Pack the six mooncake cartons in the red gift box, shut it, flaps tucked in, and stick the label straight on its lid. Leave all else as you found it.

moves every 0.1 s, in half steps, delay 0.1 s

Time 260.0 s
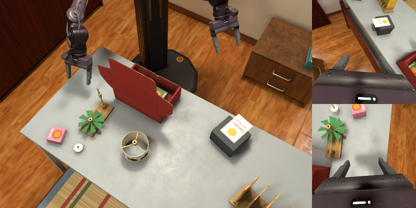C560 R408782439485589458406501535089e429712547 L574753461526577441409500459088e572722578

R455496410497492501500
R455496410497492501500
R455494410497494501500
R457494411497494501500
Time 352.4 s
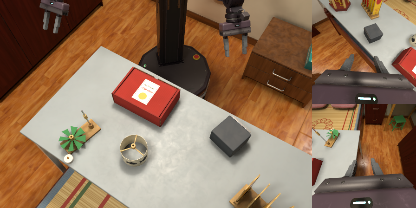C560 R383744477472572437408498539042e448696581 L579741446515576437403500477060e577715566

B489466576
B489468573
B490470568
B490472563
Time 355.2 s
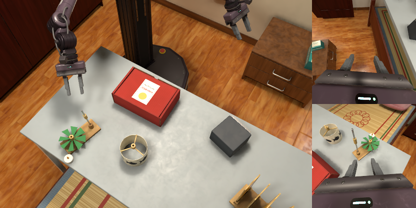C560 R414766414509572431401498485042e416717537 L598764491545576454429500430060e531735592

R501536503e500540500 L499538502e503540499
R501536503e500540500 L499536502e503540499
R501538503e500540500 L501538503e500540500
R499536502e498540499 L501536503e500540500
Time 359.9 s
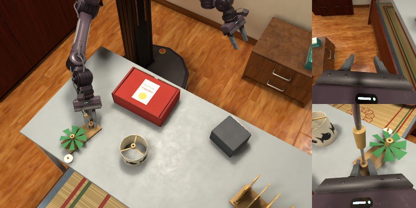C560 R428796391511571430401500484021e419742517 L598779490545576454429500430060e532752592

R518496522
R520498523500496500500
R518498527500492500500
R516498530500490500500
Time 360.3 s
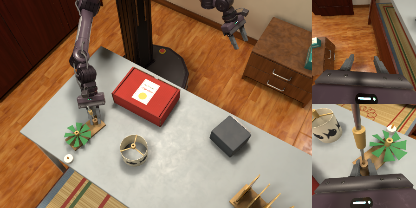C560 R432796396513571430402500482021e420742521 L598779490545576454429500430060e532752592

R514498534500488500500
R515498537500486500500
R512496538500486500500
R513498536500484500500
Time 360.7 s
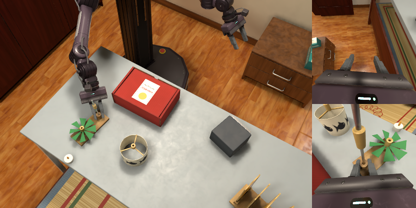C560 R435796403519571432404500473021e419740526 L598779490545576454429500430060e532752592

R512498535500484500500
R512498535500486500500
R512498535500486500500
R511498532500486500500
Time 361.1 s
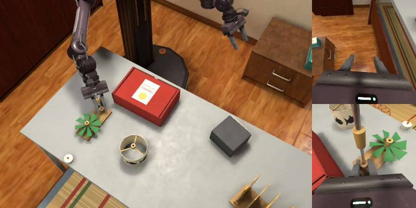C560 R438796410527571435408500462021e417738531 L598779490545576454429500430060e532752592

R508498524500490500500
R505498516500494500500
R504498511
hold
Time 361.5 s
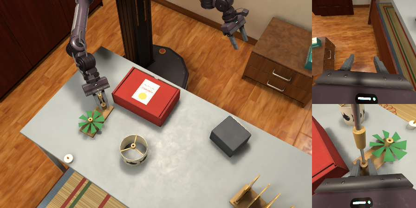C560 R439796415531571437410500456021e415736533 L598779490545576454429500430060e532752592

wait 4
R501496503
hold
hold
R502498501498500499521
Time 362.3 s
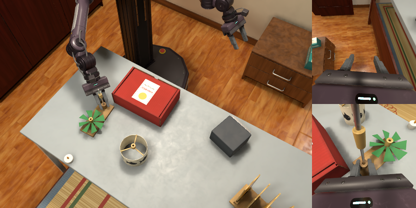C560 R440796415531571437410500456021e415735534 L598779490545576454429500430060e532752592

hold
R499496502500500500500
hold
hold
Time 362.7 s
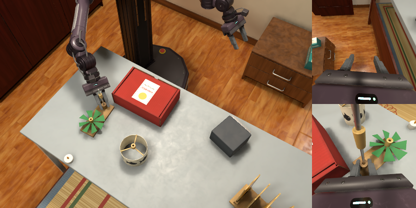C560 R440796415532571437410500456022e415736533 L598779490545576454429500430060e532752592

hold
hold
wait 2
R498494508
R495486515
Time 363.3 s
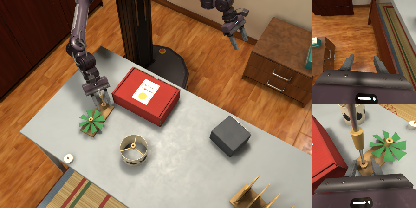C560 R440796415531571437410500456042e415735533 L598780490545576454429500430060e532752592

R489472526
R483462534500500500518
R481460538
R479458537
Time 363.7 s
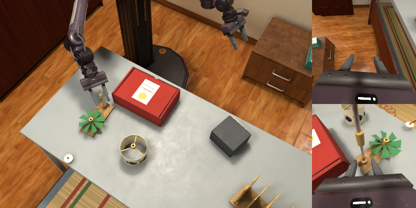C560 R437791420531571437410500456042e414732538 L598779490545576454429500430060e532752592

R467460526500502500500
R451464513504506502500
R431470494506508501500
R418474477508510502500e470492467
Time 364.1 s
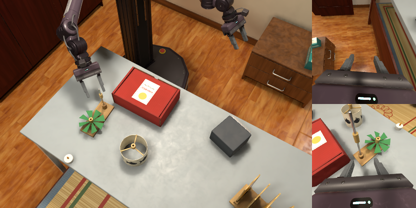C560 R430782425529572437409500458060e411727543 L598780491545576454429500430060e532752592

R429482455508514502500e482514442
R450488435508514502500e480518423
R468494417509514504500
R481498405509514504500
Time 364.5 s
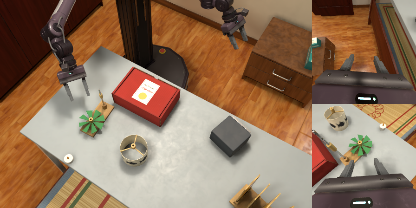C560 R415778415523576439406502466060e406728532 L598779490545576454429500430060e532752592

R487500402507514504500
R487500402507514504500
R486502403510514503500
R486506403510512503500
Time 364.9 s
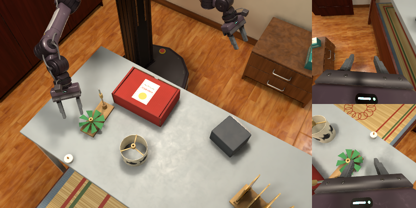C560 R411779393515580442403501477060e401728508 L598780490545577454429500430060e532752592

R487512406507512504500
R485514410507514504500
R489512429505512503500
R491506451504508502500
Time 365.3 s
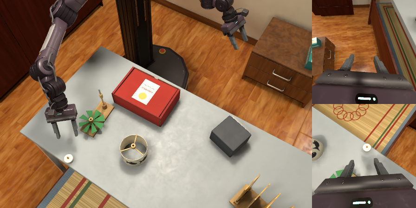C560 R407782371508585447401501486060e403723484 L598779490545576454429500430060e532752592

R496504478
hold
R500498504
hold
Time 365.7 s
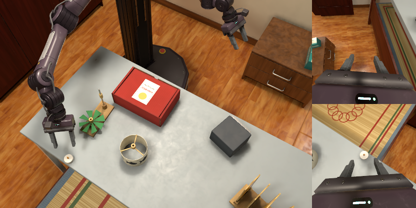C560 R406783364505586449401500490060e406720476 L598779490545576454429500430060e532752592

hold
hold
hold
R503496504
hold
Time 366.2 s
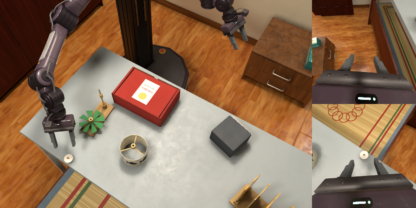C560 R406783364505586449401500490060e406720476 L598780490545576454429500430060e532752592

R501498503
hold
hold
R501506498
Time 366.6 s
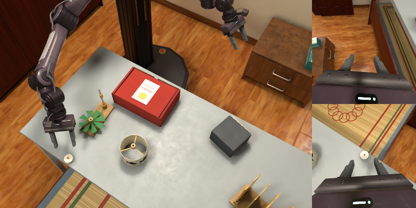C560 R406783364505586449401500490060e406720476 L598779490545576454429500430060e532752592

R502518492
R504532484
R503542477
R503544477
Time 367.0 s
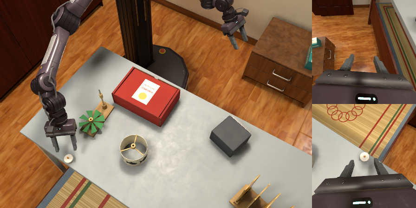C560 R407789361506586449401500490060e408720473 L598779491545576454429500430060e532752592

R503540481
R503530486
R501522489
R501512494
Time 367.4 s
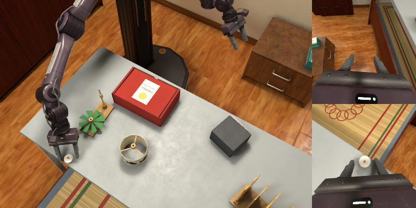C560 R407798356506586449401500490060e414720466 L598779490545576454429500430060e532752592

R501508498
R500502500
hold
hold
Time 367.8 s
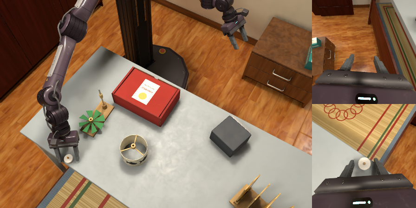C560 R407800355505586449401500490060e416720463 L598779490545576454429500430060e532752592

R502496505500500500473
hold
hold
hold
hold
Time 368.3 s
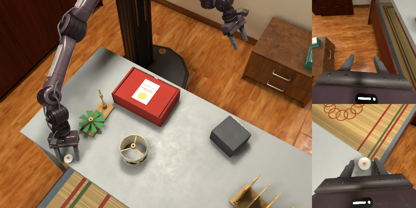C560 R407800355505586449401500490049e416720463 L598779490545576454429500430060e532752592

hold
hold
hold
R501498503500500500496
hold
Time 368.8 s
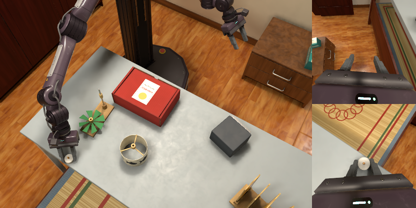C560 R407800355505586449401500490037e416720463 L598779490545576454429500430060e532752592

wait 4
R500496504
R500494504
R502492505
R507490513
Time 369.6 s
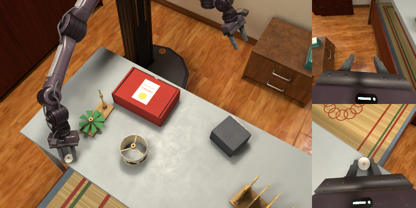C560 R407800355505586449401500490037e416719463 L598780490545576454429500430060e532752592

R514490521
R520492528
R524496532
R525498535
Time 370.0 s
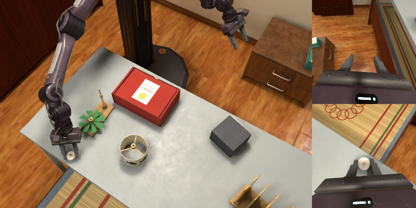C560 R410798358505586449401500490037e413722468 L598779490545576454429500430060e532752592

R522496531
R518500527
R514504521
R508504511
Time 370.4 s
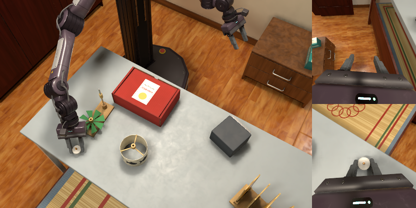C560 R415799365505586449401500490037e410725476 L598779491545576454429500430060e532752592

R504504504
hold
R500498504500500500524
hold
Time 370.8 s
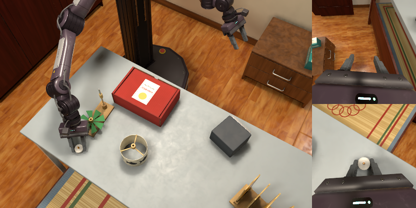C560 R416800366505586449401500490037e410726477 L598779490545576454429500430060e532752592

hold
hold
hold
hold
hold
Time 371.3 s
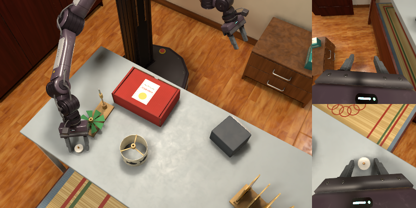C560 R416800366505586449401500490060e410726477 L598779490545576454429500430060e532752592

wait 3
R501496503
R500488504
R498478508
R498466513
R499454515
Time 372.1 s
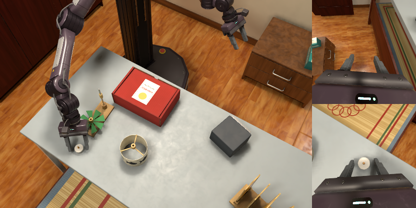C560 R416798367505586449401500490061e409726478 L598780490545576454429500430060e532752592

R496444521
R493440523
R484434528
R479428532
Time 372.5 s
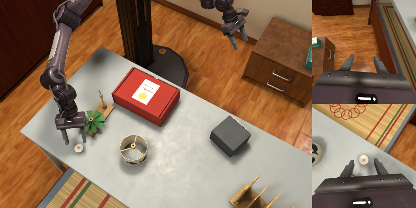C560 R415786370505586449401500490061e406725482 L598779490545576454429500430060e532752592

R478426536
R478428536
R482444527
R488462519
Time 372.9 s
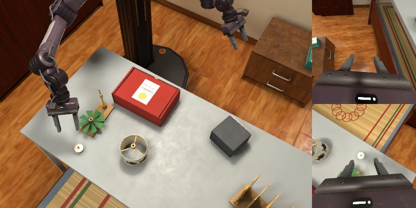C560 R410771378505586449401500490061e402723487 L598779491545576454429500430060e532752592

R495480511
hold
hold
hold
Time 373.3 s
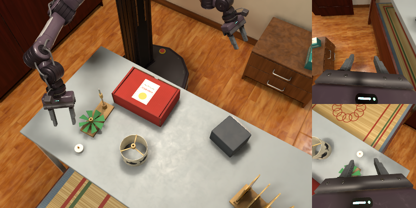C560 R409766380505586449401500490061e401722488 L598779490545576454429500430060e532752592

hold
hold
hold
hold
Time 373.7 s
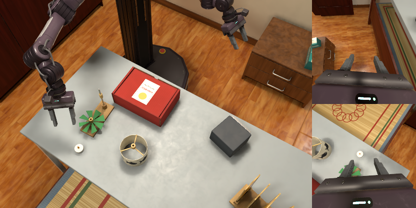C560 R409766380505586449401500490061e401722488 L598779490545576454429500430060e532752592

hold
hold
hold
hold
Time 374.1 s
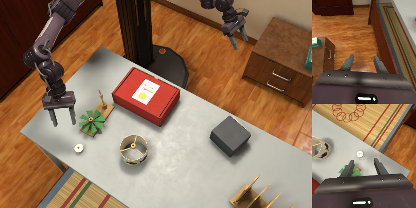C560 R409766380505586449401500490061e401722488 L598779490545576454429500430060e532752592

done
